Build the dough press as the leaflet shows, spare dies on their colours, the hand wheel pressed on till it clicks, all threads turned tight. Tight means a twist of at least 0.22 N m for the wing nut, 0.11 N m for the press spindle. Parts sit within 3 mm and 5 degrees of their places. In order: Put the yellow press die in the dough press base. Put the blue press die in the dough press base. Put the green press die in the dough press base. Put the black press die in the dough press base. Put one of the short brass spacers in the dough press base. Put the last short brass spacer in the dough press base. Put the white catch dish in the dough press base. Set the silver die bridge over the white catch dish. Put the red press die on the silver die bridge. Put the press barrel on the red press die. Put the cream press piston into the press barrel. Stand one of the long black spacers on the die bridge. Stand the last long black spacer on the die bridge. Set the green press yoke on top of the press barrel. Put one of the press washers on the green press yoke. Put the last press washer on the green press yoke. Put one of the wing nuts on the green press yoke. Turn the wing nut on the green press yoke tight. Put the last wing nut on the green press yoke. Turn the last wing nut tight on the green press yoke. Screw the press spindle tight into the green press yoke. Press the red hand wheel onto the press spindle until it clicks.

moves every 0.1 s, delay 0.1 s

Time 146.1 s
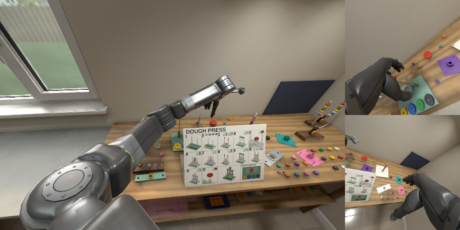C537 R632536311501600500541500591096t515488623i521606624m504606625r487607622l472604602e619527220 L558599392495600496506496400071t515496624i523410626m506410625r490460566l478461560e491573340 E540536

B541459499
B544456499
B547453500
B547453500
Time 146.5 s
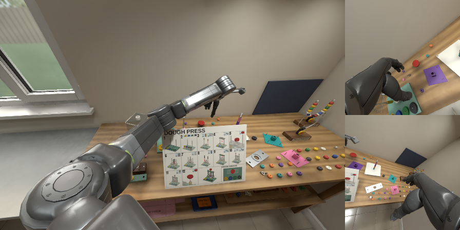C537 R631537311500600500542500591096t515488623i521606624m504606625r487607622l472604602e615527220 L558600392494600496506496400071t515496624i524410626m506410625r490460566l478461560e487573340 E540536

B546454499
B543457499
B539460499
B533467500
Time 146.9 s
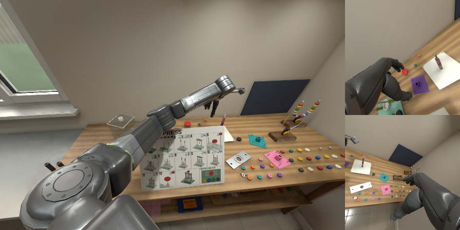C537 R631537311500600500542500591096t515488623i521606624m504606625r487607622l472604602e615527220 L557600391494600496506497400071t515496624i524410626m506410625r490460566l478461560e486573340 E540536

B526474499
L494498500500500499500 B519481500
L495499500 B510489500
hold
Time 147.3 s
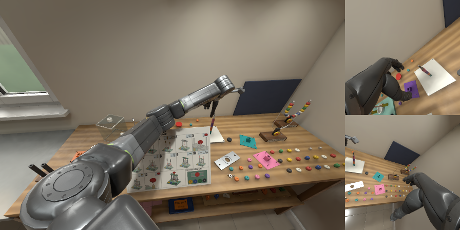C537 R630537310500600500542500591096t515488623i521606624m504606625r487607622l472604602e616527220 L556600391495600496506497400071t515496624i524410626m506410625r490460566l478461560e487573340 E540536

hold
hold
hold
hold
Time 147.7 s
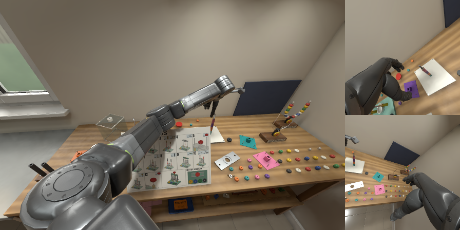C537 R631536310501600500542500591096t515488623i521606624m504606625r487607622l472604602e620527220 L557599391495600496506496400071t515496624i523410626m506410625r490460566l478461560e490573340 E540536

hold
hold
hold
hold
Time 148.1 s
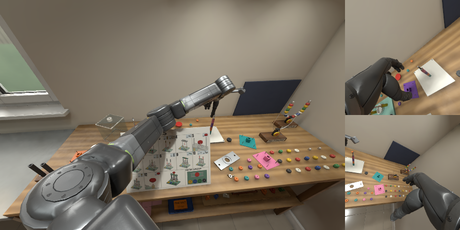C537 R631537311500600500542500591096t515488623i521606624m504606625r487607622l472604602e619527220 L557600391495600496506496400071t515496624i524410626m506410625r490460566l478461560e490573340 E540536

hold
L499499499
L502502496500499500500t500498500m500501500
L505507490500497500500t501492500i500503500m500504499r500500499l501499499
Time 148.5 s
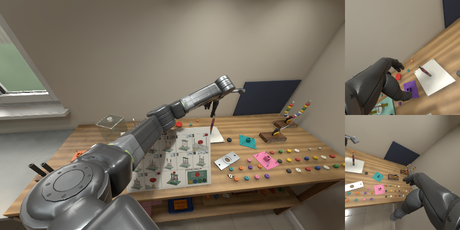C537 R631537311500600500542500591096t515488623i521606624m504606625r487607622l472604602e619527220 L557600391495600496506496400071t515496624i523410626m506410625r490460566l478461560e490573340 E540536

L510515481499495499500t500498500i500501500m500501500l501500500
L515522473499493498500t500501500i500501500r501500500
L519527466499491498500r500500501
L522530463499490499500
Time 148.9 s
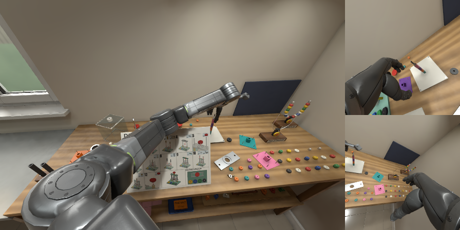C537 R631537311500600500542500591096t515488623i521606624m504606625r487607622l472604602e619527220 L562607383497600495513495401067t515493624i523412626m506412625r490460566l479461560e493577338 E540536

L522531462499489499500
L522531462499489498500
L521532462498489498500
L521531462498489498500e523513479
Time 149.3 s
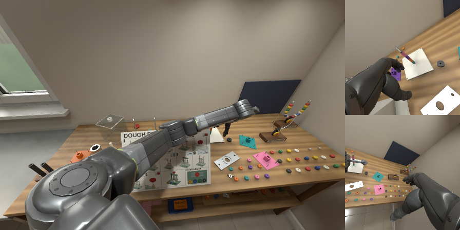C537 R631537311500600500542500591096t515488623i521606624m504606625r487607622l472604602e619527220 L572620368500600493528493404068t515494624i523412626m506412625r490460567l479461560e501584331 E540536

L521532463499489498500
L521533464499490499500
L518536468499491499500
L513540475499493499500e516506481
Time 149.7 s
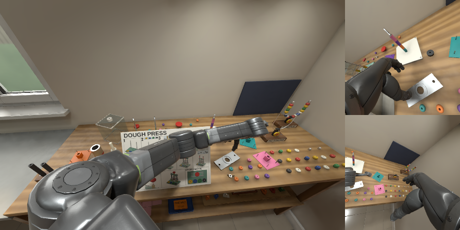C537 R631536311500600500542500591096t515488623i521606624m504606625r487607622l472604602e619527220 L581633354503600491542491410068t515494624i523412626m506412625r490460567l479461560e511590322 E540536

L507539485499496499500e509501489
L503531494e506498495
L500520498e503499497
L498508500500500499500e501500500
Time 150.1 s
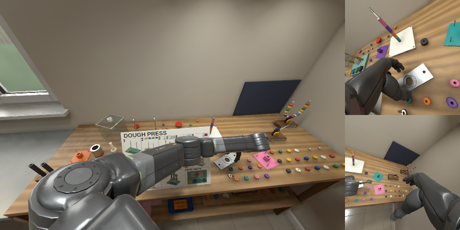C537 R631537311500600500542500591096t515488623i521606624m504606625r487607622l472604602e619527221 L584648348504599491546490412068t515494624i523412626m506412625r490460567l479461560e515591316 E540536

hold
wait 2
L499499500
hold
L499502500500499500500
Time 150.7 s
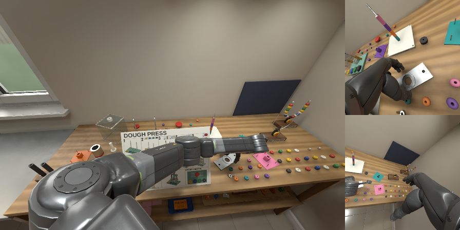C537 R631537311500600500542500591096t515488623i521606624m504606625r487607622l472604602e619527220 L584650348505599491546490412068t515494624i523412626m506412625r490460567l479461560e515592316 E540536

L498509500e504497498
L498515500500499500500e505497497
L498516501e505498496
L498512500e504500496
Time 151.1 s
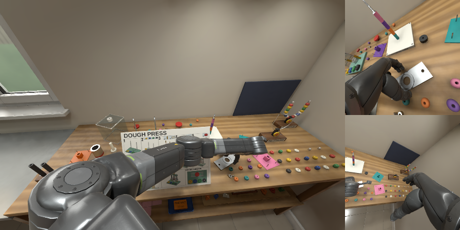C537 R631537311500600500542500591096t515488623i521606624m504606625r487607622l472604602e619527220 L584653349505599491547490413068t515494624i523412626m506412625r490460567l479461560e516591316 E540536

Le503501498
hold
hold
L499500500
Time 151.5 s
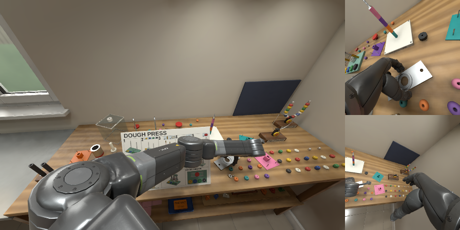C537 R631537311500600500542500591096t515488623i521606624m504606625r487607622l472604602e619527221 L584656349505599491548490413068t515494624i523412625m506412625r490460567l479461560e517591315 E540536

hold
Lm501500500
Lt500498500i500502500m501502500
Lt500495500i500504500m500505500
Li500505500m500505500
Lt500496500i500505500m500505500
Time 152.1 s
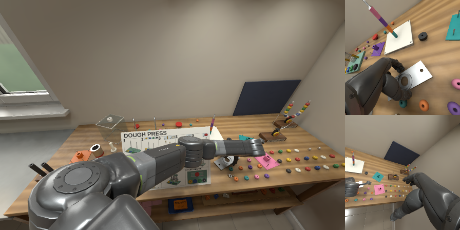C537 R631537311500600500542500591096t515488623i521606624m504606625r487607622l472604602e619527221 L584656349505600491548490413064t515492624i523413625m506414625r490460567l479461560e517591315 E540536

Lt500496500i500505500m500505500
Lt500496500i500505500m500505500
Lt500501500i500505500m500505500
Li500505500m500499500
